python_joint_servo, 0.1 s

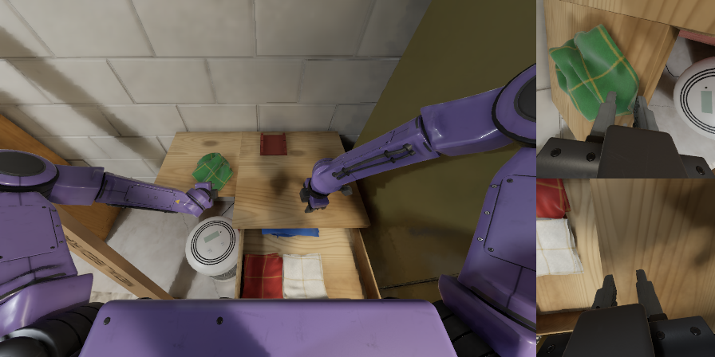R joints 137 14 23 122 -52 -30 -28, 423 -144 945, 9 6 -99, 99 14 9, 30. L joints 107 42 30 116 -147 -58 47, 533 243 878, 69 5 -72, -72 -6 -69, 27. Torso joints 824. Base. Head 0 54. Camera 123 1 1530, 58 0 -81, 0 -100 0
right.servo_j([2.393, 0.243, 0.394, 2.128, -0.909, -0.529, -0.486])
right.gripper.move(0.030)
left.servo_j([1.873, 0.737, 0.529, 2.024, -2.572, -1.006, 0.828])
left.gripper.move(0.027)
torso.move(0.824)
base.move(0.000, 0.000, 0.000)
head.move(-0.001, 0.949)

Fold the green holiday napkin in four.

left.servo_j([1.854, 0.741, 0.532, 2.028, -2.593, -1.023, 0.848])
left.gripper.move(0.019)
head.move(-0.001, 0.946)
